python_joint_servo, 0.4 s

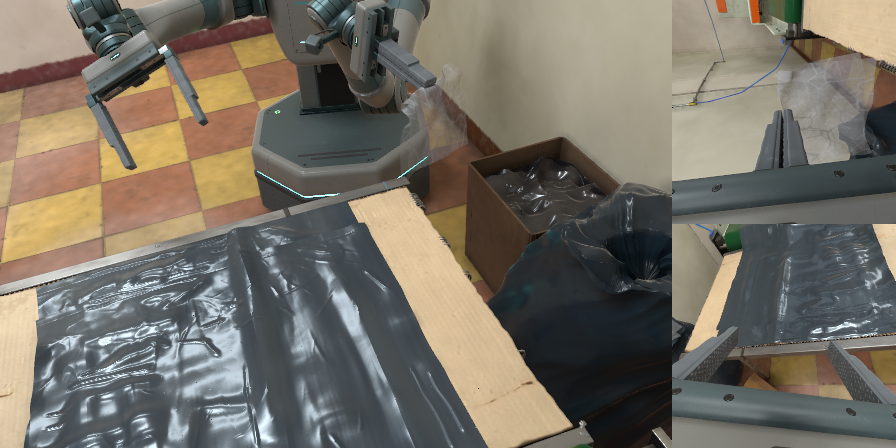R joints 98 28 -59 52 -98 71 -162, 913 -236 793, 66 42 -62, 23 -90 -37, 128. L joints 71 -14 -12 78 132 85 -58, 867 187 828, 81 56 -19, -11 -16 -98, 2. Torso joints 200. Camera 1804 90 1327, -77 -6 -64, 0 100 -10
right.servo_j([1.713, 0.497, -1.024, 0.914, -1.707, 1.231, -2.830])
right.gripper.move(0.128)
left.servo_j([1.236, -0.242, -0.201, 1.365, 2.300, 1.491, -1.020])
left.gripper.move(0.002)
torso.move(0.200)

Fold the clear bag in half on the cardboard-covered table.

right.servo_j([1.714, 0.496, -1.024, 0.913, -1.706, 1.232, -2.830])
left.servo_j([1.216, -0.174, -0.220, 1.253, 2.544, 1.077, -1.066])
left.gripper.move(0.003)
